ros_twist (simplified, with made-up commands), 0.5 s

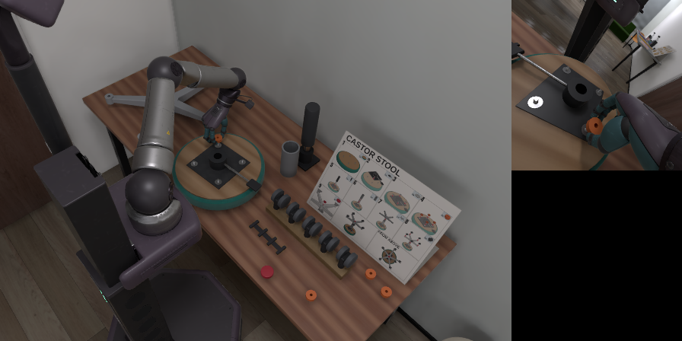R 469 263 110, 0 0 -100, -100 -5 0, 24, tips 15 25 125, 24 64 126, 6 65 125, -10 43 56, -22 42 51. Base. Camera -192 -673 1307, 43 47 -77, 74 -67 1

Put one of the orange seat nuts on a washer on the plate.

twist: {linear: {x: 0.001, y: 0.000, z: -0.020}, angular: {x: 0.00, y: 0.00, z: 0.00}}
gripper: {position: 0.009}
thumb: {thumb_x: 0.000, thumb_y: 0.000, thumb_z: 0.000}
index: {index_x: 0.000, index_y: 0.000, index_z: 0.000}
middle: {middle_x: 0.000, middle_y: 0.000, middle_z: 0.000}
ring: {ring_x: 0.000, ring_y: 0.000, ring_z: 0.000}
little: {little_x: 0.000, little_y: 0.000, little_z: 0.000}
cmd_vel: {linear: {x: 0.000, y: 0.000}, angular: {z: 0.000}}
